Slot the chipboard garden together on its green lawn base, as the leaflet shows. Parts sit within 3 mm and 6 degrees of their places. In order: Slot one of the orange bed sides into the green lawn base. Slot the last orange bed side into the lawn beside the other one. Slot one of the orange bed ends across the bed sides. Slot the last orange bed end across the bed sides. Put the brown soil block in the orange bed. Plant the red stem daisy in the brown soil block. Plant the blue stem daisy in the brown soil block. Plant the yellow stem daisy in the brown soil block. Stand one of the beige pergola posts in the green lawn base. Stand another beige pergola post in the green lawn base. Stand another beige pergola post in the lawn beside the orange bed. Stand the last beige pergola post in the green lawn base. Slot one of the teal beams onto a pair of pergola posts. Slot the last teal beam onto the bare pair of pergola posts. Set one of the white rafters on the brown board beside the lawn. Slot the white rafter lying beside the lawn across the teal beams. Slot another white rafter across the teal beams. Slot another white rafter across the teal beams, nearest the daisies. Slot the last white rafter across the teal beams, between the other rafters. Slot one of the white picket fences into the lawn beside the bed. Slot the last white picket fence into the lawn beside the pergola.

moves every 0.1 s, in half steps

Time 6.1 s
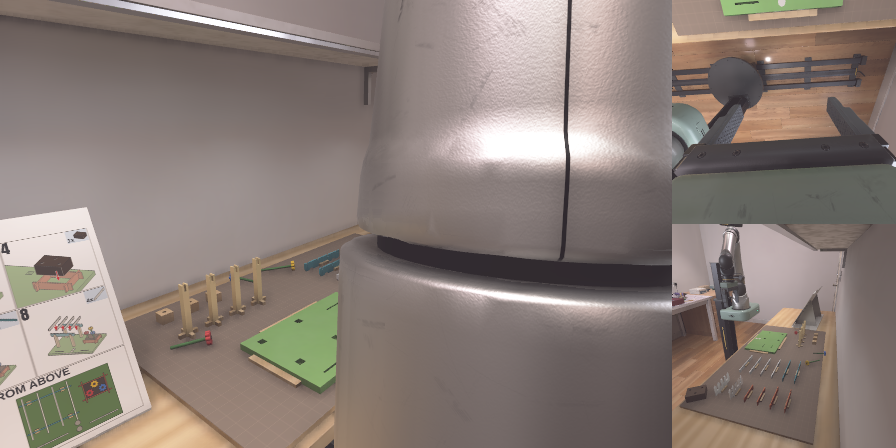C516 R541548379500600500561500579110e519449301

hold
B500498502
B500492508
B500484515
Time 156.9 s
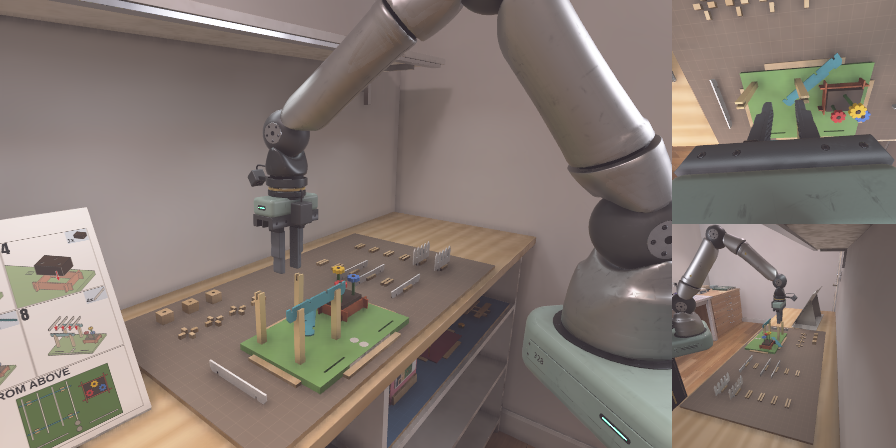C516 R481572420498600494563506578029e548463389

R531512542496500501500
R516516520
R506520508
R500526500
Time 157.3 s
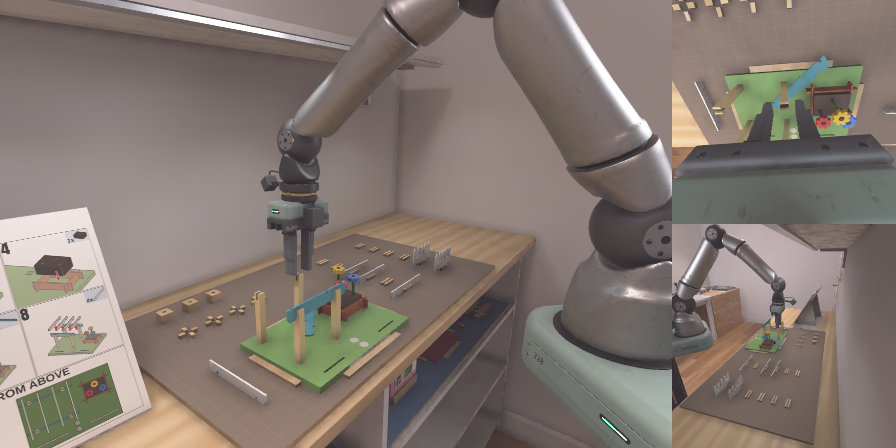C516 R484575424498600492563507578029e549463393

R499530498
R500528497
R502522499
R500512500
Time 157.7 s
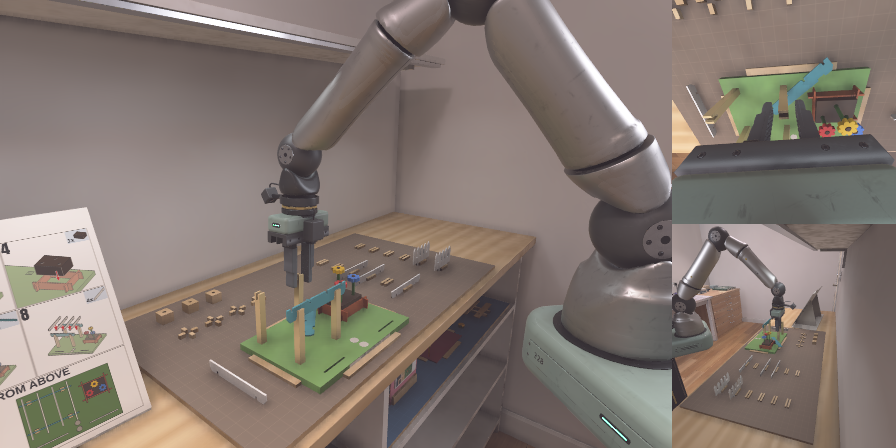C516 R484581424498600492563507578029e546465393

hold
R499500498500500500471
hold
R500500500
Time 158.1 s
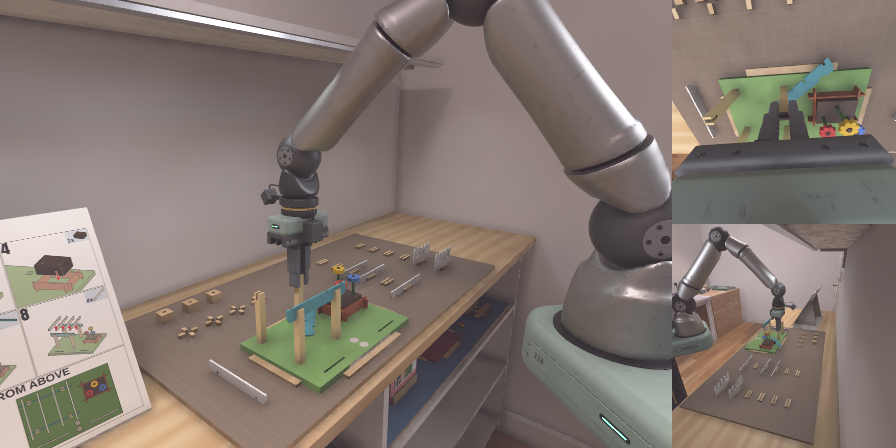C516 R484581424498600492563507578012e546465393

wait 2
R500500497503500500500
R499498496504500499500
R499498496506500498500
R499498496506500498500
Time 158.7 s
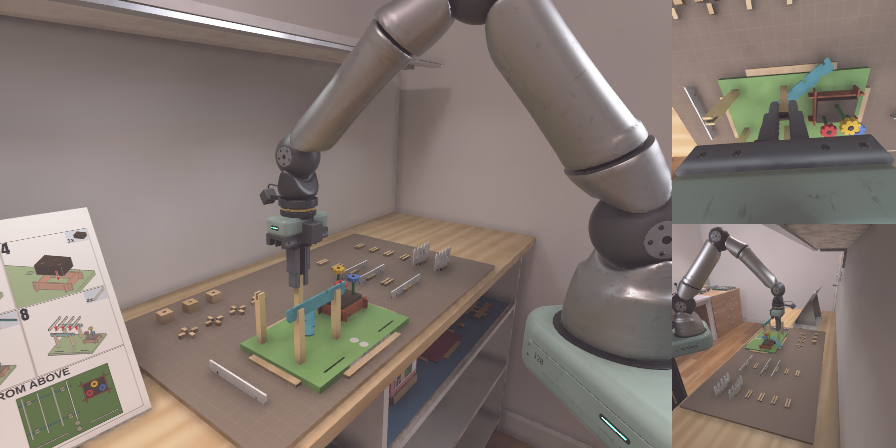C516 R484581423499600496563504578012e545465391

R499498496506500498500
R499500496506500498500
R499502496504500499500
R500504497
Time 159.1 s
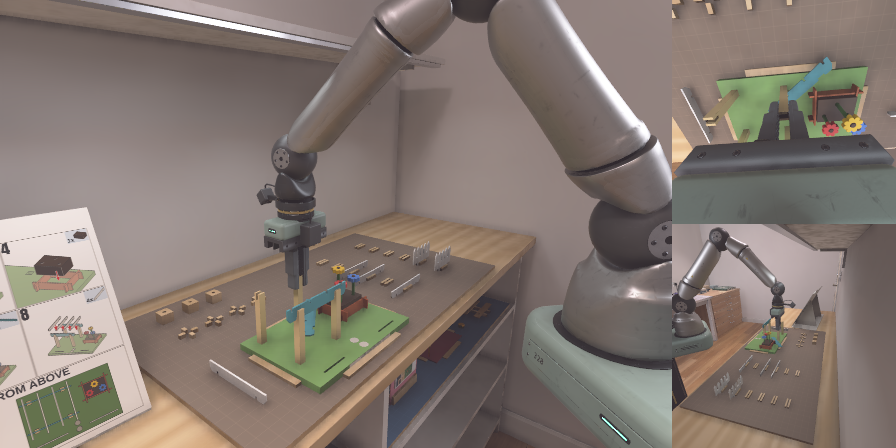C516 R484581422500600500563500578012e545465389

R500506500
hold
hold
R500500500
hold
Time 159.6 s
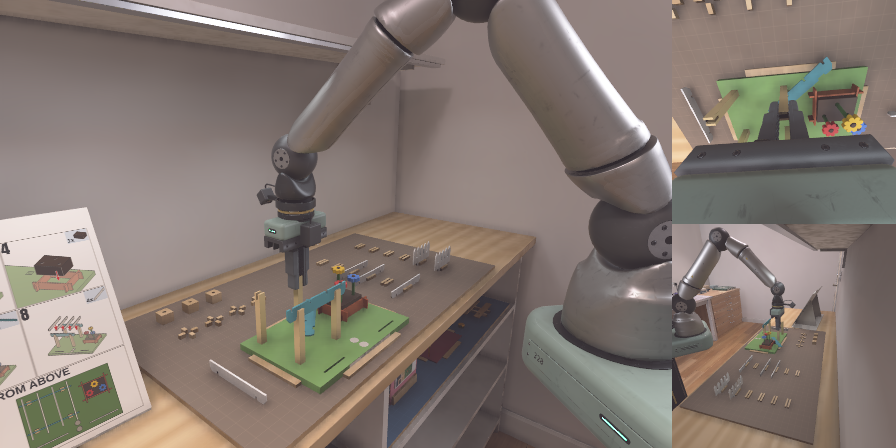C516 R484581422500600500563500578012e545465389

hold
hold
R500500500500500500517
hold
hold
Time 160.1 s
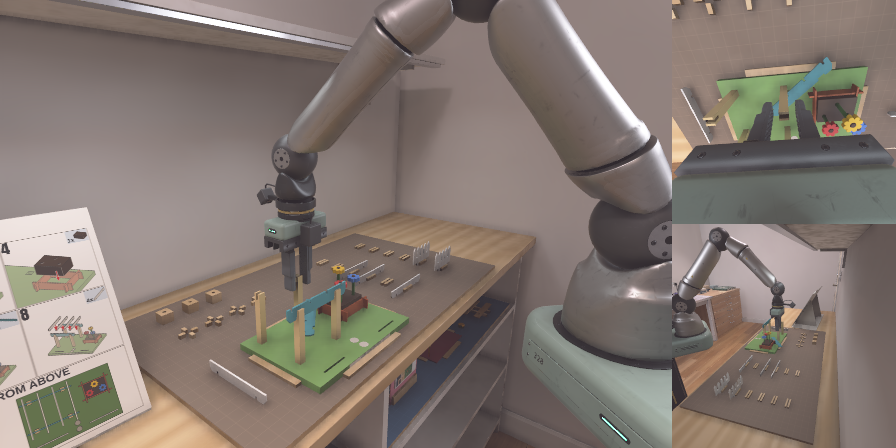C516 R484581422500600500563500578029e545465389

hold
R500498500
R500486500
R500474500
R501468504499506498500
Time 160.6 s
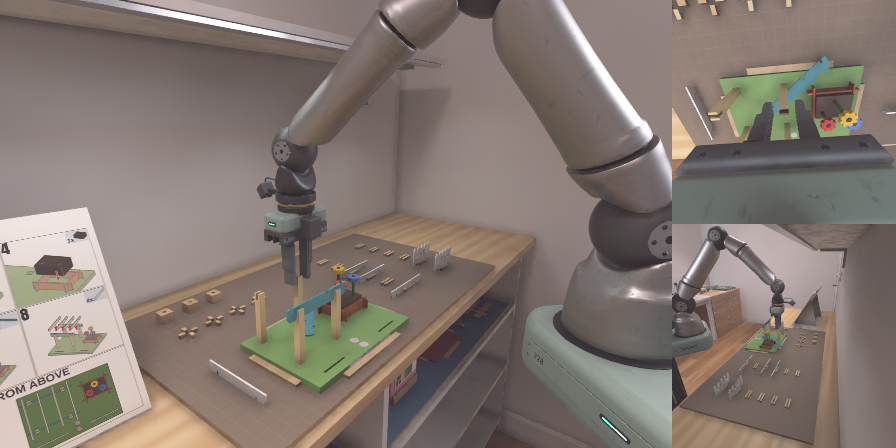C516 R484577422500600500563500577029e547464388

R503470510497516500500
R506478521494530499500
R509486531492542499503
R507494538490550497500
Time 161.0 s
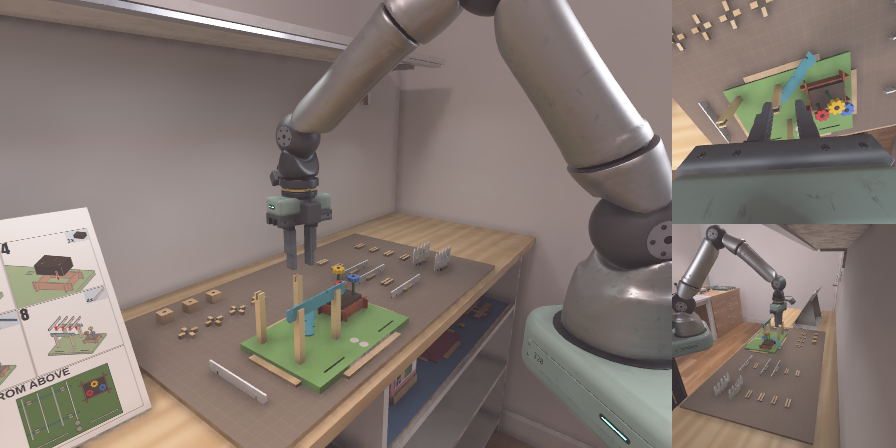C516 R485573427500600495581503559032e548463390

R511500540489552496500
R511510540489552496500
R510520538491552495500
R508536537489550493500
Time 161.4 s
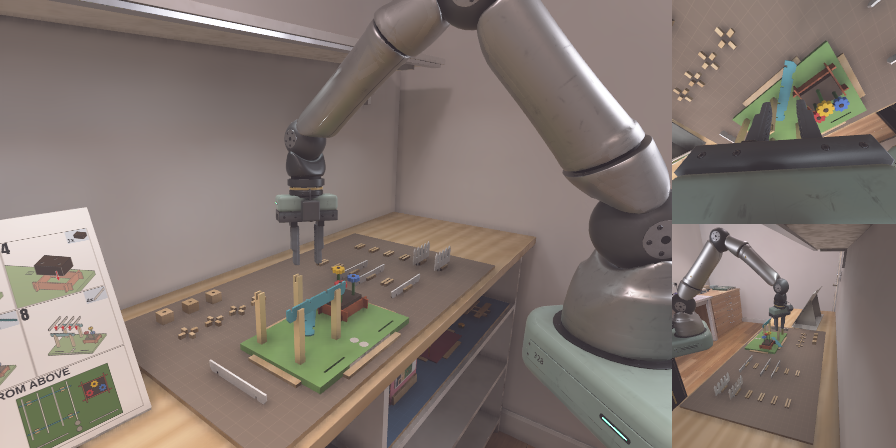C516 R487576436501599487597502522032e545466394

R509550534491546495500
R506560523495532497500
R504560512498518497500
R501548504
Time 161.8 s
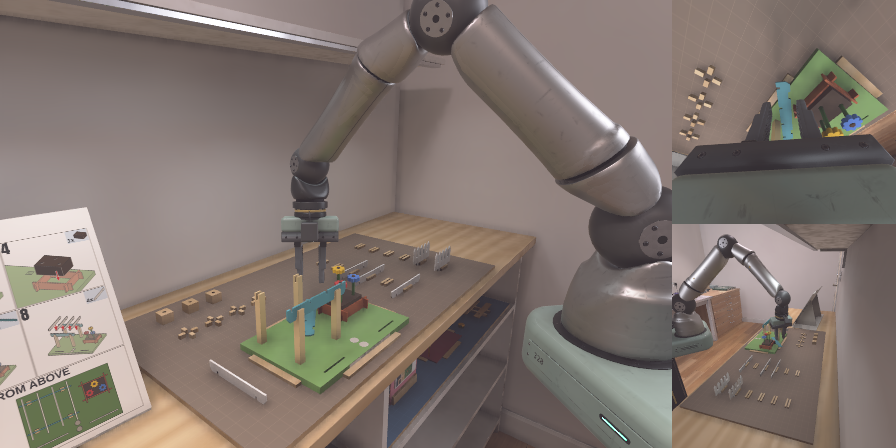C516 R488588440501599483600500501032e538473400

R501530502
R500512500
hold
R500500500
hold
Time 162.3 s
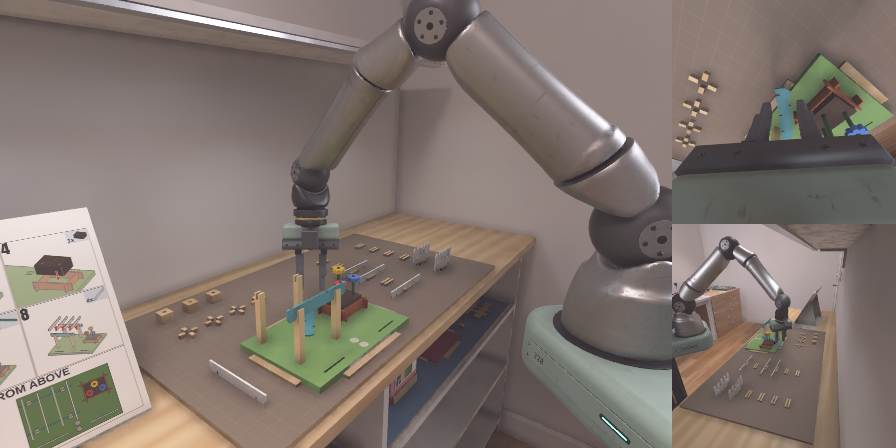C516 R488591441500599483600500501032e536475401

R499504498
R500518500
R500532500
R500532500
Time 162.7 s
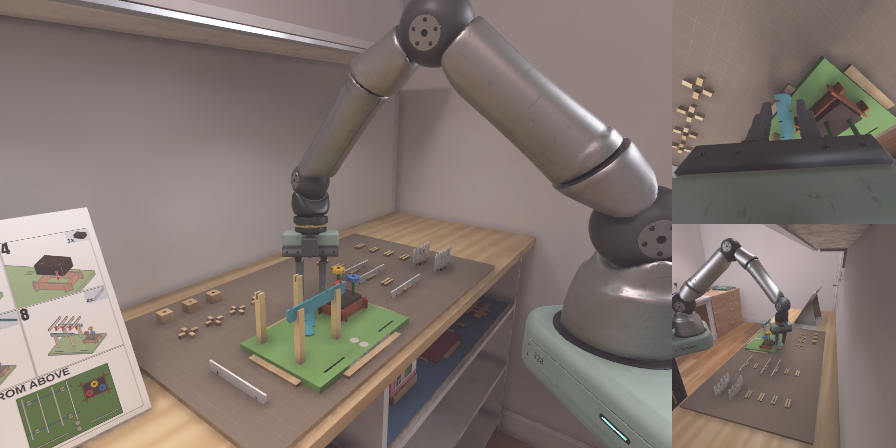C516 R488596440501599483600500501032e535477402

R500524500
R500514500
R500506500
hold
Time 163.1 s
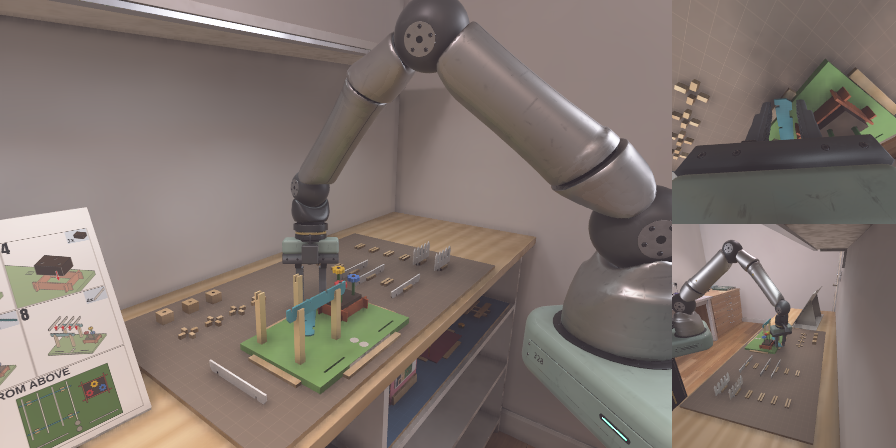C516 R488598440500599483600500501032e533478402

R501500502498500501468
hold
R500500500500500500500
hold
